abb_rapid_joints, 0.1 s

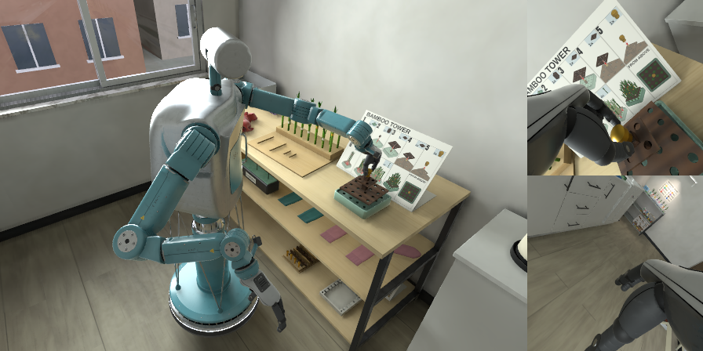R joints -30 42 35 129 29 -74 41, 324 -502 58, -1 -1 -100, 82 -58 0, 96, tips 15 -12 123, 21 106 124, 4 106 125. L joints 86 3 -73 54 34 -98 92, 652 104 161, 0 -1 -100, -67 -75 0, 17, tips 17 -24 124, 16 -67 125, 6 -44 64. Torso joints 294. Base. Camera 372 -1024 879, -10 81 -57, 99 14 2
T_ROB_R: MoveAbsJ [-30.3,41.6,35.4,129.2,29.2,-74.4,40.7], vmax, fine, tool0;
T_ROB_R: g_MoveTo 96.0;
T_ROB_R: Set_thumb [15.0,-12.1,123.1];
T_ROB_R: Set_index [21.2,105.7,124.2];
T_ROB_R: Set_middle [4.0,106.3,125.3];
T_ROB_L: MoveAbsJ [85.8,2.8,-73.2,54.1,33.7,-98.4,92.1], vmax, fine, tool0;
T_ROB_L: g_MoveTo 17.0;
T_ROB_L: Set_thumb [16.8,-23.8,124.3];
T_ROB_L: Set_index [15.9,-67.4,125.0];
T_ROB_L: Set_middle [6.1,-44.0,64.3];
Set_torso [294.5];
Set_base [0.0,0.0,0.0];

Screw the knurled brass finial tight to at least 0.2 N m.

T_ROB_R: MoveAbsJ [-30.3,41.5,35.3,129.2,29.1,-74.4,40.8], vmax, fine, tool0;
T_ROB_R: Set_thumb [15.0,-12.0,123.1];
T_ROB_R: Set_index [21.2,105.6,124.3];
T_ROB_L: MoveAbsJ [87.9,-3.5,-74.3,42.0,34.7,-100.8,99.0], vmax, fine, tool0;
T_ROB_L: g_MoveTo 17.2;
T_ROB_L: Set_thumb [15.8,-23.8,124.3];
T_ROB_L: Set_index [15.3,-69.0,125.0];
T_ROB_L: Set_middle [6.1,-44.0,70.5];
